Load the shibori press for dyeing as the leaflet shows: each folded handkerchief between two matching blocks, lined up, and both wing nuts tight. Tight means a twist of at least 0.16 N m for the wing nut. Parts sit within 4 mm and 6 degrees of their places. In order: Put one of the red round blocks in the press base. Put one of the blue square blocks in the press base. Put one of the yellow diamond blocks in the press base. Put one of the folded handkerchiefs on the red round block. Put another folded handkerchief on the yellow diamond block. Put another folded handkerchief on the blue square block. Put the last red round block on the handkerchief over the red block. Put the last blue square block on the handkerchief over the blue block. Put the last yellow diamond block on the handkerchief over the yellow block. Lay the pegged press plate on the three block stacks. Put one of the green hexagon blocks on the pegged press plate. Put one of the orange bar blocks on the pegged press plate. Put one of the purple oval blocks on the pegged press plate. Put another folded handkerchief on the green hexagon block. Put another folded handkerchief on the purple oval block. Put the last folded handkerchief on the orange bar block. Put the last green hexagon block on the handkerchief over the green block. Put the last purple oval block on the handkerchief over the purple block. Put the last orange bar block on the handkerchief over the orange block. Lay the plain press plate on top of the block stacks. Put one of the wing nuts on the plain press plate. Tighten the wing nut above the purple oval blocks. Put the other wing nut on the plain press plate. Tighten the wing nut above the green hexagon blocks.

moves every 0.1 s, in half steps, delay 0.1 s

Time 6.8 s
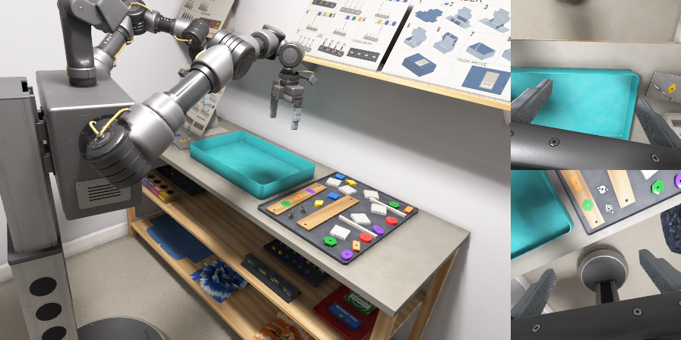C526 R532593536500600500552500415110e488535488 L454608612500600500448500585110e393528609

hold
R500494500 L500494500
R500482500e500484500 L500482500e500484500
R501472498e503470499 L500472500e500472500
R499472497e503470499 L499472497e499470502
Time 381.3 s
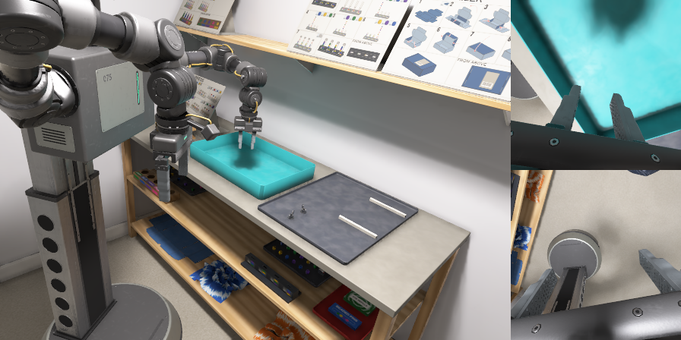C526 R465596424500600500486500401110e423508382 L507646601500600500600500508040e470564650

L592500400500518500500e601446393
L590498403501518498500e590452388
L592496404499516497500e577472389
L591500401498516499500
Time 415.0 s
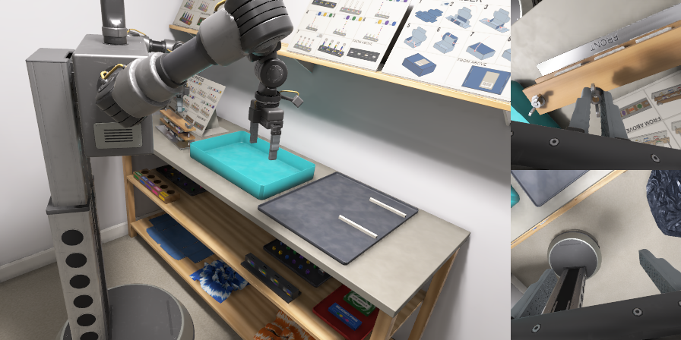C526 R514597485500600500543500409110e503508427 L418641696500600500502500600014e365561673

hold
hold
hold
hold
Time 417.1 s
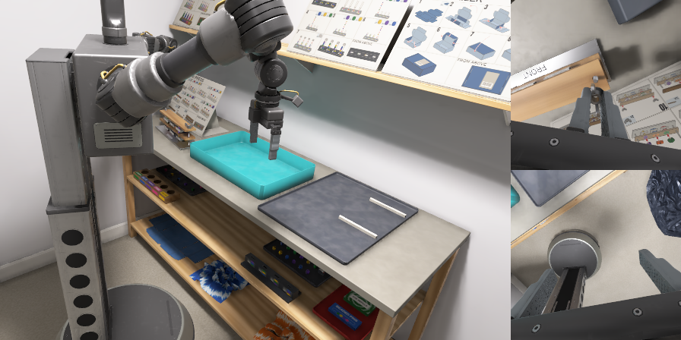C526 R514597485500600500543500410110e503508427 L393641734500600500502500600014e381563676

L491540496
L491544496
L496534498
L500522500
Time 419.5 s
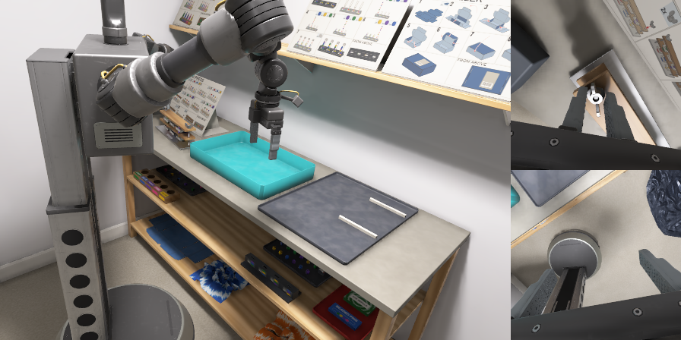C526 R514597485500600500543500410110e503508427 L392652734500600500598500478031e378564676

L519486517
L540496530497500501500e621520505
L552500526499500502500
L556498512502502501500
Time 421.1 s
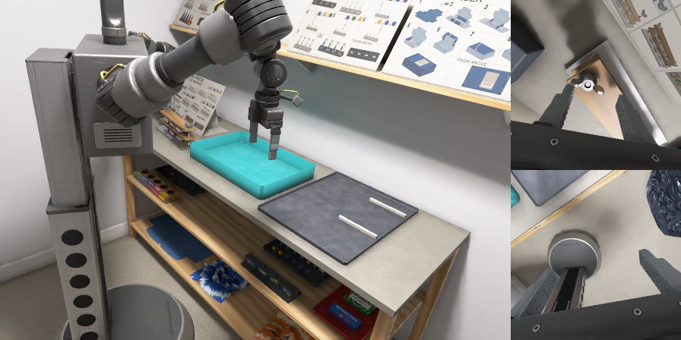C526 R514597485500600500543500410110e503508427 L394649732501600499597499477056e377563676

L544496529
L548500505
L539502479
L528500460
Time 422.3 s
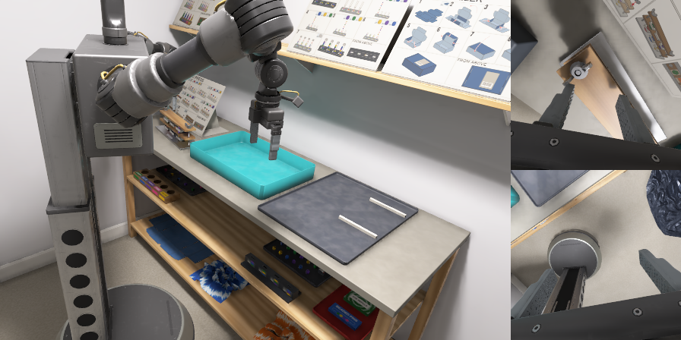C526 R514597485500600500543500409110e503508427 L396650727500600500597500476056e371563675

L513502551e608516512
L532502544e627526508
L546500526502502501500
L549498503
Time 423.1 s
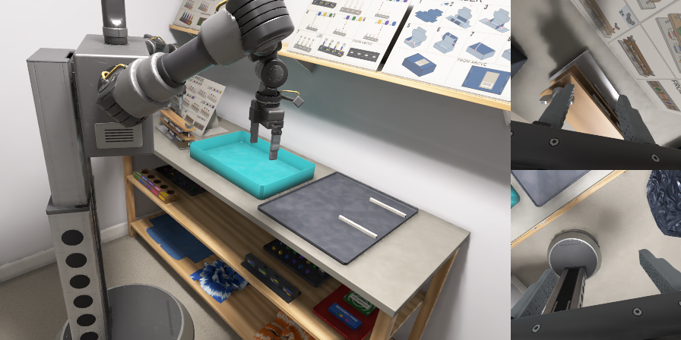C526 R514597485500600500543500410110e503508427 L404650733500600500597500476057e387565677

L470498457498502499500
L459498474
L454500500
L460502524
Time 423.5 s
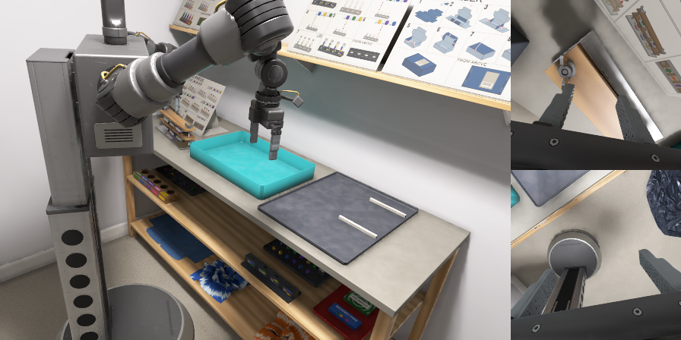C526 R514597485500600500543500409110e503508427 L400650725500600501597500474056e371563675

L473502543
L491502553
L517502546e604516511
L535500536e612520506
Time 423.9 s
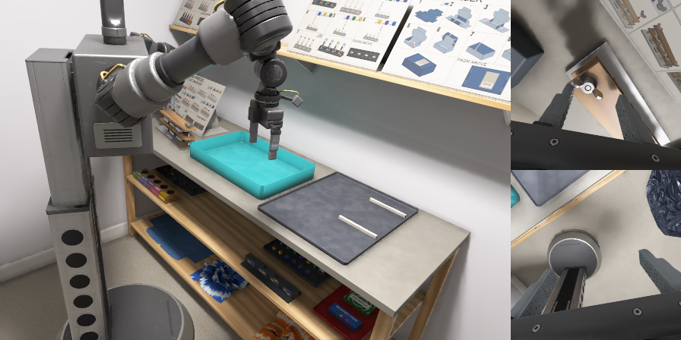C526 R514597485500600500543500410110e503508427 L394650732500600499597499475056e379564676

L530498521502502501500
hold
hold
hold
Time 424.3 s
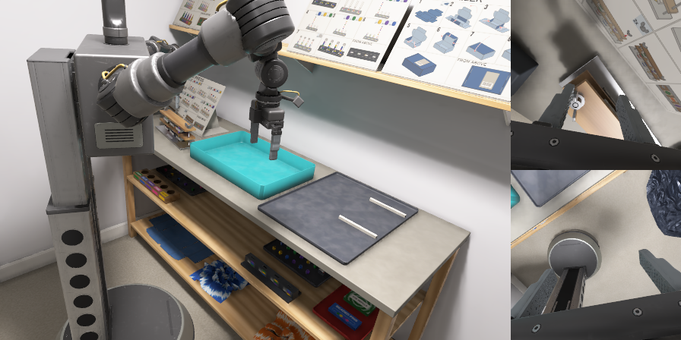C526 R515597485500600500543500410110e503508427 L399650737500600500597500474057e394567677

L518500499
L537502494
L539502475
L527500457
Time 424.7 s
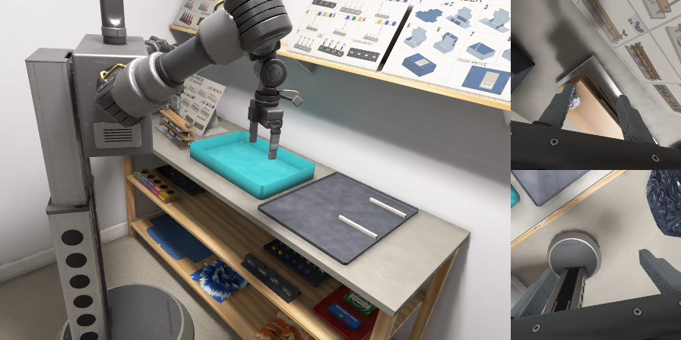C526 R514597485500600500543500410110e503508427 L402651737500600500597500474057e395567677

L500496448
L483494447
L480484464
L486476488498500499474
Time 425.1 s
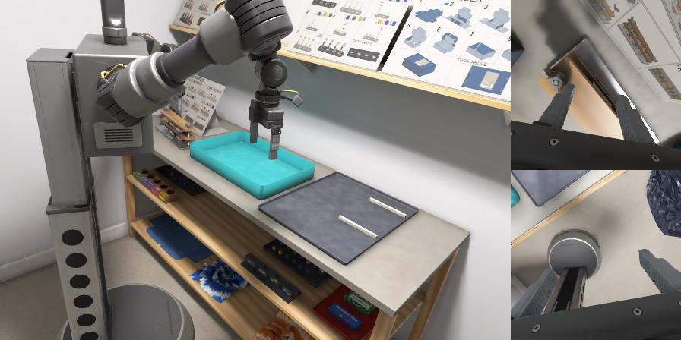C526 R514597485500600500543500410110e503508427 L403650727500600501596501474057e376563676

L469482517
L449494539
L446500540500500500500
L464500528
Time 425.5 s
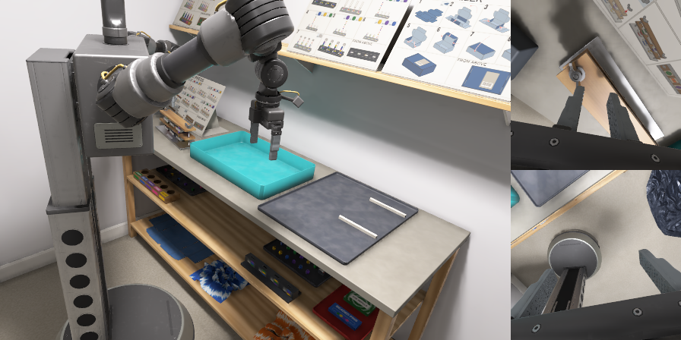C526 R514597485500600500543500410110e503508427 L397647729500600500596500474031e375563676

L481500514
hold
L500498500
hold
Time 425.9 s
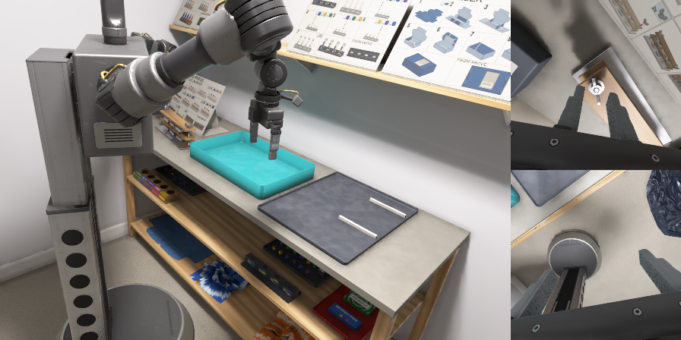C526 R514597485500600500543500410110e503508427 L392647733500600500596500474031e378563676

hold
hold
hold
hold
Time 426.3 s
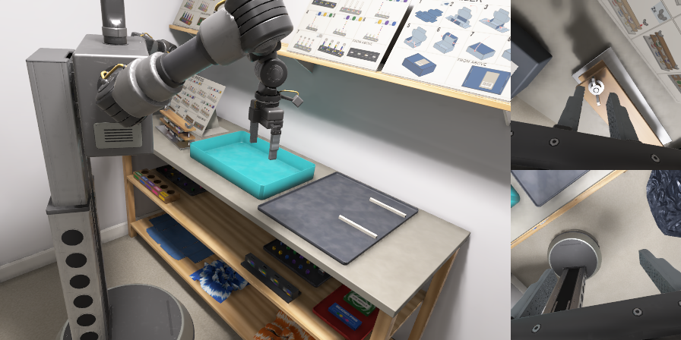C526 R514597485500600500543500410110e503508427 L392647733500600500596500474031e378563676

L501500498500456500495
L500500500500412500500
L500500500500394500500
L500500500500392500500
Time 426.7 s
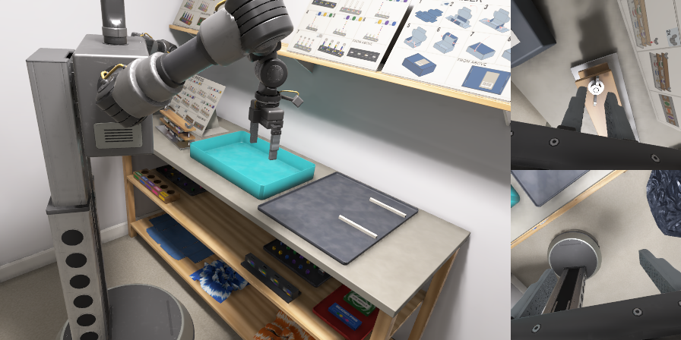C526 R514597485500600500543500410110e503508427 L392647733500600500599500514026e378564676

L500500500500392500500
L500500500500392500500
L501500498500392500500
L500500500500392500500
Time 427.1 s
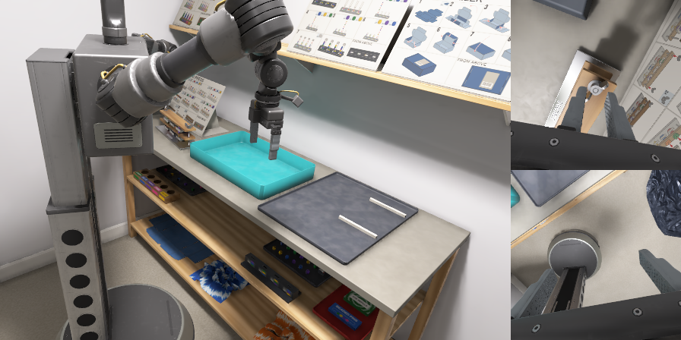C526 R514597485500600500543500410110e503508427 L392647733500600500559500581026e379564676

L498498499500392500500
L501500498500392500500
L500500500500392500500
L500500500500394500500
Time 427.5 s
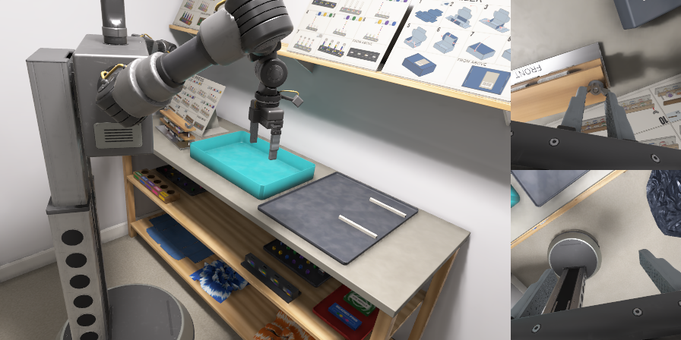C526 R514597485500600500543500410110e503508427 L392647733500600500484500599026e378565676

L500498500500394500500e498494499
L501498498500392500500
L500498500501392498500
L498502499500402500500
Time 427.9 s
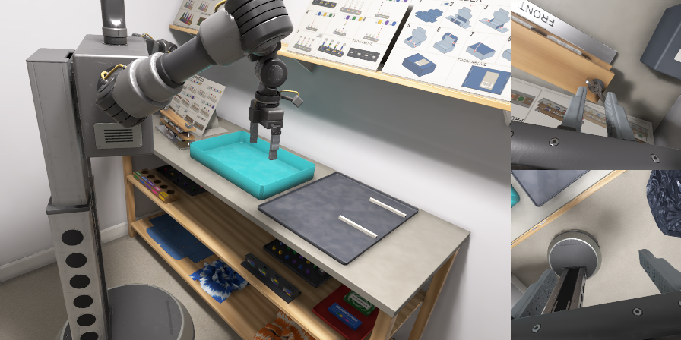C526 R514597485500600500543500410110e503508427 L392647733500600500418500558026e379564676

L500512500500438500500
L500524500500476500500
L500528500
L500524500500500500486
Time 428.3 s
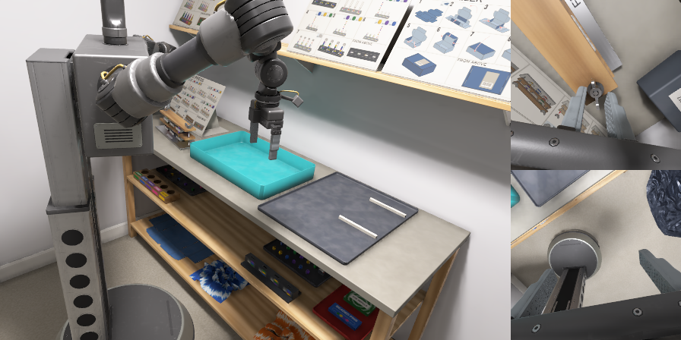C526 R514597485500600500543500410110e503508427 L392650734500600500403500523026e379566676

L501514498
hold
hold
L500500500500508500500
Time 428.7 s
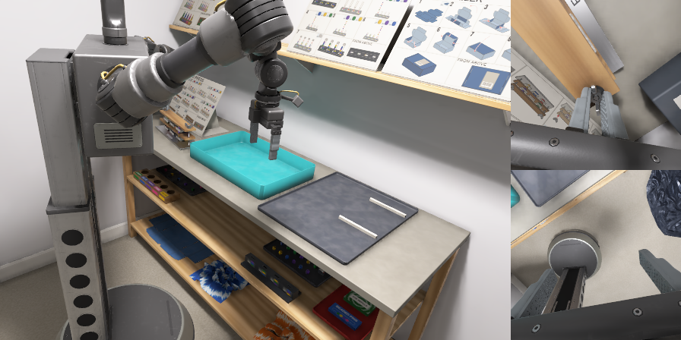C526 R514597485500600500543500410110e503508427 L392653734500600500403500523015e380567676

L500500500500544500496
L500500500500584500500
L500500500500604500500
L500500500500606500500
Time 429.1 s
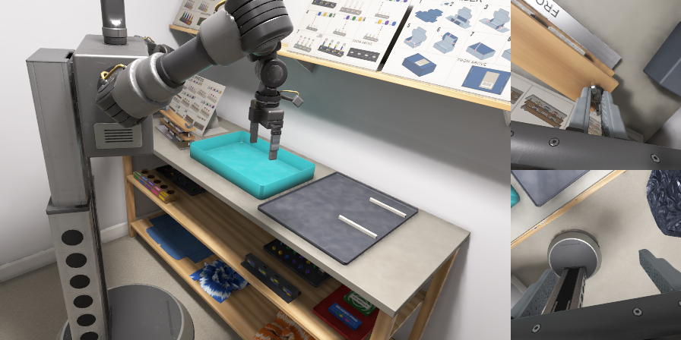C526 R514597485500600500543500410110e503508427 L392653734500600500420500560014e380567676

L500500500500606500500
L500500500500604500500
L500500500500588500500
L498500499500572500500
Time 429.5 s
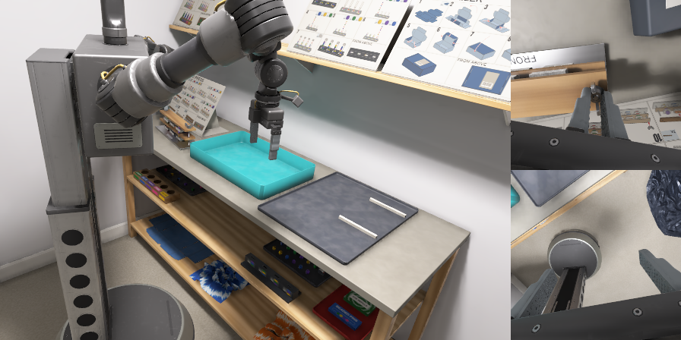C526 R514597485500600500543500410110e503508427 L392653733500600500483500599015e380567676

L499500502500562500500
L499500502502556501500
L499500502502536501500
hold
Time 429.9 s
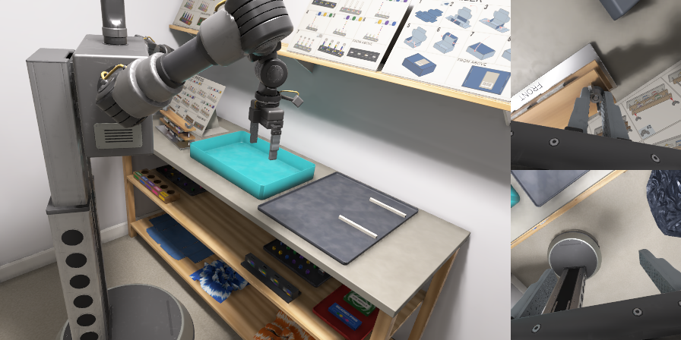C526 R514597485500600500543500410110e503508427 L392653733500600500524500597017e380566676

L498500499500508500500
L500500500500506500493
L498500499500506500504
L500500500500508500515
hold
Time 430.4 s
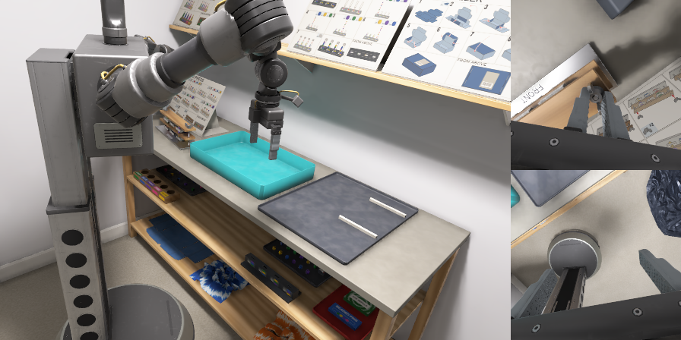C526 R514597485500600500543500410110e503508427 L392653733500600500525500597017e380566676

L500500500
hold
L498498499
L498484499
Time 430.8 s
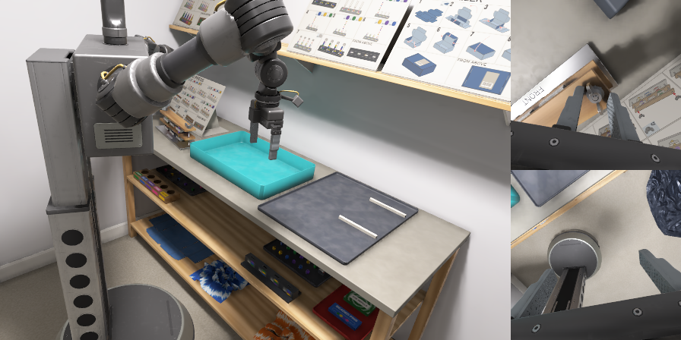C526 R514597485500600500543500410110e503508427 L392653734500600500528500596032e380566676

L501468498
L502466494
L499470487
L499470465
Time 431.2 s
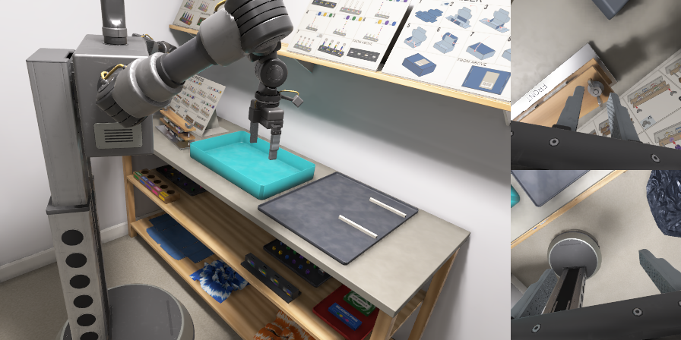C526 R514597485500600500543500410110e503508427 L392648733500600500528500596032e378564676

L500466444
L497462429
Re500498500 L497460425e420472473
L500458422e430460471
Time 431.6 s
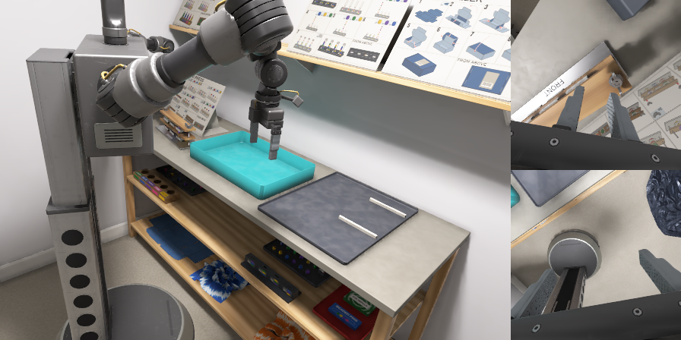C526 R514597485500600500543500410110e503508427 L391641723500600500528500596032e362560672

L500456418e441452471
L499458419e449456472
L500468437e464464478
L500480459e480470485
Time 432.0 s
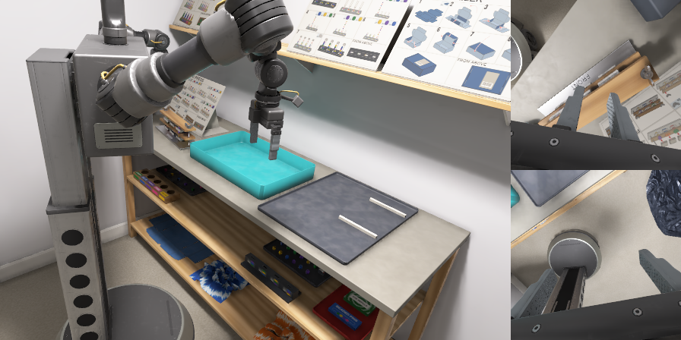C526 R514597485500600500543500410110e503507427 L391632706500600501528499596032e348551666

L500492480
L500498494
hold
hold
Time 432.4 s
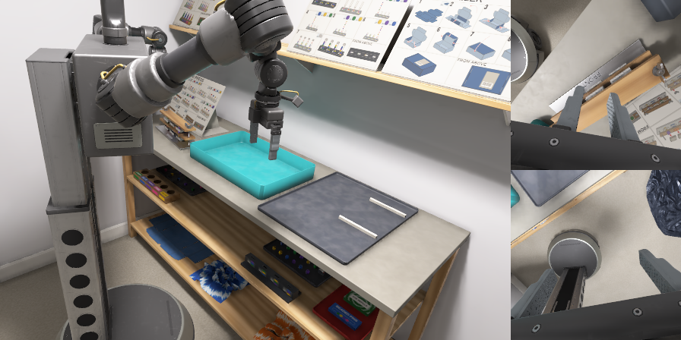C526 R514597485500600500543500410110e503508427 L391629701500600500528500596032e345548664

hold
hold
hold
hold
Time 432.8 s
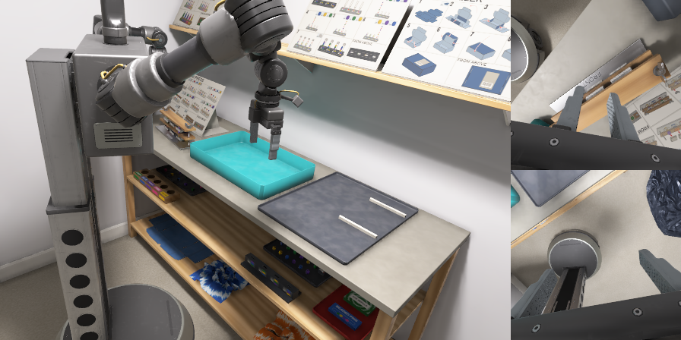C526 R514597485500600500543500410110e503508427 L391629701500600500528500596032e345548664

hold
hold
hold
hold
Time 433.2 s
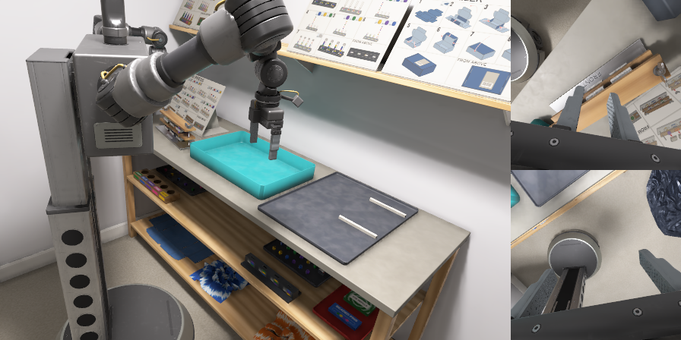C526 R514597485500600500543500410110e503508427 L391629701500600500528500596032e345548664

hold
hold
hold
hold
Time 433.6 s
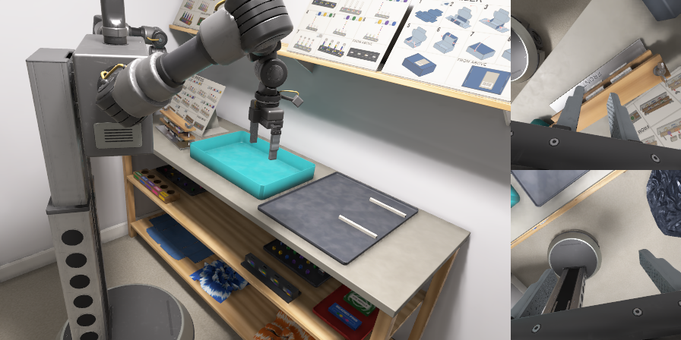C526 R514597485500600500543500410110e503508427 L391629701500600500528500596032e345548664

done
